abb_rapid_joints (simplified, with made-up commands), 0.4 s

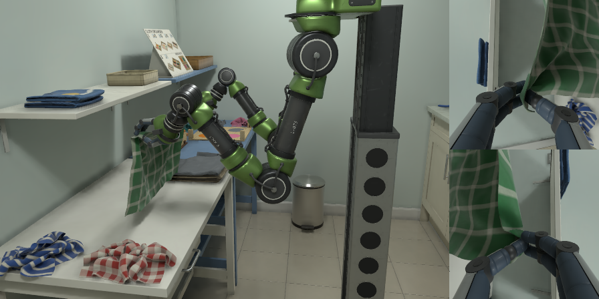R joints 11 11 132 22 -111 -23, 606 -198 1166, 87 42 -25, 22 11 97, 0, tips 0 -4 141, 12 4 144, -12 6 145. L joints 12 10 133 22 -111 -23, 603 209 1165, 88 -41 -24, -21 10 -97, 0, tips 0 4 145, 12 -2 147, -12 -5 147. Torso joints 658. Base. Camera 83 1324 1451, 21 -94 -28, -98 -21 -3
T_ROB_R: MoveAbsJ [11.0,11.2,132.0,21.8,-111.3,-22.9], v10, fine, tool0;
T_ROB_R: g_MoveTo 0.0;
T_ROB_R: Set_thumb [0.0,-4.0,141.5];
T_ROB_R: Set_index [11.5,4.4,143.8];
T_ROB_R: Set_middle [-11.5,5.9,144.6];
T_ROB_L: MoveAbsJ [11.8,10.4,132.7,22.1,-110.7,-22.7], v10, fine, tool0;
T_ROB_L: g_MoveTo 0.0;
T_ROB_L: Set_thumb [0.0,4.2,145.2];
T_ROB_L: Set_index [11.5,-2.0,147.1];
T_ROB_L: Set_middle [-11.5,-5.1,146.7];
Set_torso [657.7];
Set_base [0.0,0.0,0.0];

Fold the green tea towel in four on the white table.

T_ROB_R: MoveAbsJ [10.4,11.8,130.6,21.4,-110.8,-22.9], v300, fine, tool0;
T_ROB_R: Set_thumb [0.0,12.3,132.1];
T_ROB_R: Set_index [11.5,-7.9,137.5];
T_ROB_R: Set_middle [-11.5,-8.9,137.4];
T_ROB_L: MoveAbsJ [11.8,11.0,131.1,22.0,-110.1,-22.9], v300, fine, tool0;
T_ROB_L: g_MoveTo 0.1;
T_ROB_L: Set_thumb [0.0,-21.8,128.6];
T_ROB_L: Set_index [11.5,19.0,135.5];
T_ROB_L: Set_middle [-11.5,16.3,135.1];
Set_base [-81.2,-47.7,0.4];
